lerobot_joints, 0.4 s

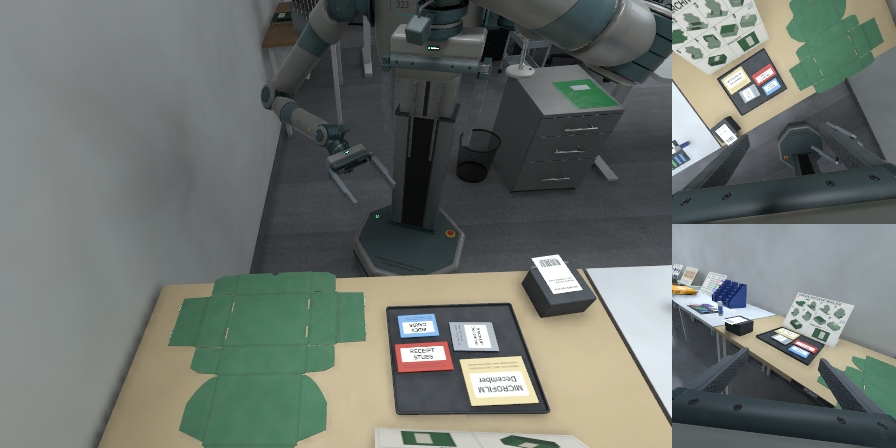R joints 8 46 -53 129 9 -20 23, 455 -37 193, 56 78 -26, 82 -58 4, 128. L joints 97 25 -67 91 97 -115 69, 611 121 529, 0 0 -100, 0 -100 0, 128. Torso joints 846. Base. Camera 1148 206 883, -59 -32 -74, -39 92 -9
{"right_j1.pos": 8.2, "right_j2.pos": 46.0, "right_j3.pos": -53.3, "right_j4.pos": 129.2, "right_j5.pos": 8.7, "right_j6.pos": -20.4, "right_j7.pos": 22.5, "right_grip.pos": 100, "left_j1.pos": 97.0, "left_j2.pos": 24.8, "left_j3.pos": -67.5, "left_j4.pos": 90.7, "left_j5.pos": 97.3, "left_j6.pos": -115.3, "left_j7.pos": 68.8, "left_grip.pos": 100, "t1.pos": 846.1, "forward.pos": 0.0, "left.pos": 0.0, "turn_left.pos": 0.0}

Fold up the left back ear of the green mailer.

{"right_j1.pos": 8.7, "right_j2.pos": 46.0, "right_j3.pos": -53.5, "right_j4.pos": 128.7, "right_j5.pos": 9.1, "right_j6.pos": -20.1, "right_j7.pos": 22.6, "right_grip.pos": 100, "left_j1.pos": 96.9, "left_j2.pos": 24.5, "left_j3.pos": -67.7, "left_j4.pos": 89.8, "left_j5.pos": 96.9, "left_j6.pos": -115.2, "left_j7.pos": 68.1, "left_grip.pos": 100, "t1.pos": 846.1, "forward.pos": 15.7, "left.pos": -7.7, "turn_left.pos": 0.5}
